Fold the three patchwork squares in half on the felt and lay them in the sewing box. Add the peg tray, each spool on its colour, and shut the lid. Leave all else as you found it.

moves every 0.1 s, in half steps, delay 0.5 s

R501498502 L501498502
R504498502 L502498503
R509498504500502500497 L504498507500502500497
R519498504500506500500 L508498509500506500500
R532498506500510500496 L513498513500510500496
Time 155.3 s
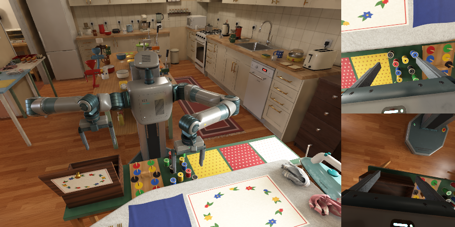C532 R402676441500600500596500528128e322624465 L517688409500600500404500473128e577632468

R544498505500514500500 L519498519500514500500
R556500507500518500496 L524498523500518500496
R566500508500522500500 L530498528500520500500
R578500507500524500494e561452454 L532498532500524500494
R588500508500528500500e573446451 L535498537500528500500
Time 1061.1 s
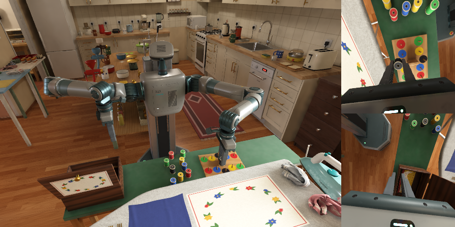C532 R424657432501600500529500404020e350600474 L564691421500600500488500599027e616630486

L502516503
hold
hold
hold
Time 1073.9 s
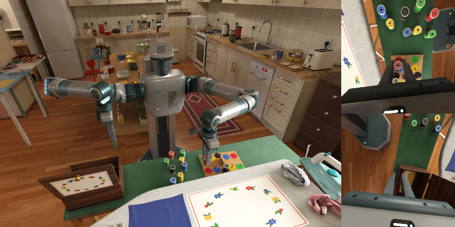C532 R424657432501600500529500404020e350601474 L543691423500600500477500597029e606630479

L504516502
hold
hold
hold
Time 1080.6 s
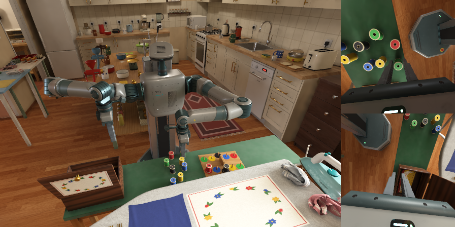C532 R424657432501600500529500404020e350601474 L513709453500600500486500599034e595638472

hold
L501500502500500500496
hold
hold
L501490502
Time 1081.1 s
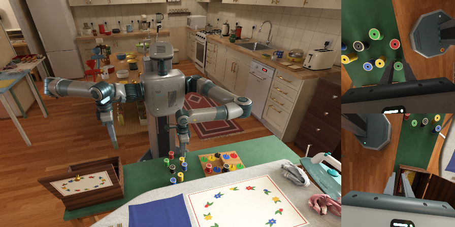C532 R424657432501600500529500404020e350601474 L513709454500600500486500599029e596638472

L501478502
L501460502
L499446503
L500440504
L501440502
L506444501
L509448499
L515458498
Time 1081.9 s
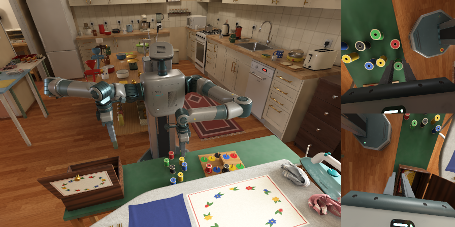C532 R424657432501600500529500404020e350601474 L513706453500600500486500599029e596637472

L523466495
L543478489
L566488484e551494532
L594496476
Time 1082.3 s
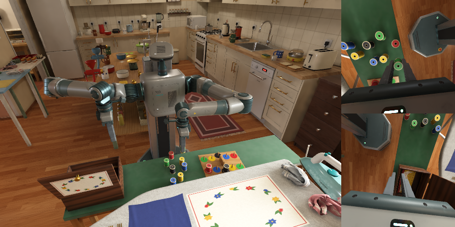C532 R424657432501600500529500404020e350601474 L513697454500600500486500599029e595631472

L612500471
L614502470
L600502474
L574506482
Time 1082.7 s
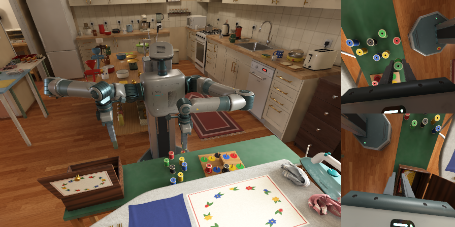C532 R424657432501600500529500404020e350601474 L516691452500600500486500599029e598628474

L549512488
L531520492
L521524496
L512524500
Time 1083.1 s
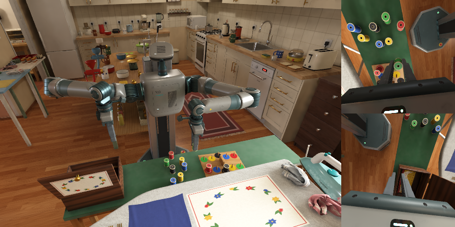C532 R424657432501600500529500404020e350601474 L532691448500600500486500599029e610629482

L506522501
L501516502
hold
hold
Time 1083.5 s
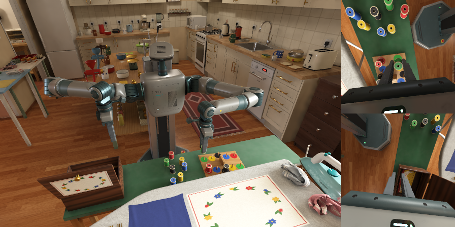C532 R424657432501600500529500404020e350601474 L542692445500600500486500599029e616631487

hold
hold
hold
L501502502
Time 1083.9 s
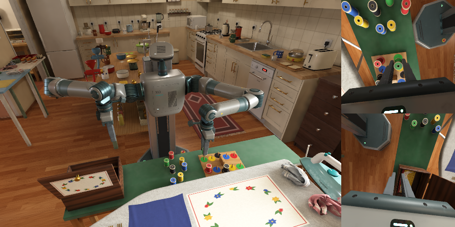C532 R424657432501600500529500404020e350601474 L544696445500600500486500599029e617633487

L501504502
L501508502
L502510503
L502512503
L502514503
L501514502
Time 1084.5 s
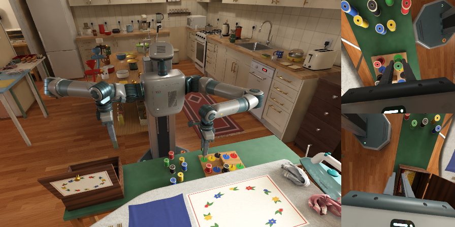C532 R424657432501600500529500404020e350601474 L544697445500600500486500599029e617634487

L501514502
L501510502
hold
hold
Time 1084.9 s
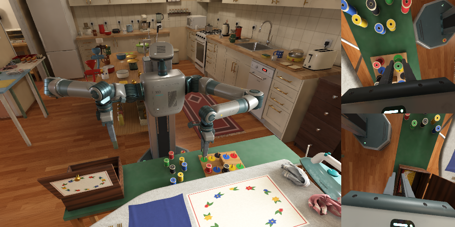C532 R424657432501600500529500404020e350601474 L544699445500600500486500599029e617635487

hold
L501508502
L501516502
L501524502
